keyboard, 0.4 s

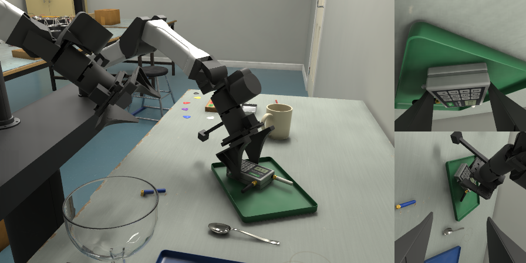R -112 245 731, 75 66 12, 66 -74 -7, 75. L 120 423 775, 46 79 -41, 67 0 75, 75. Camera 448, 0 38 92, 100 0 0

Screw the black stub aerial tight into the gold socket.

L> a7 r13 w5
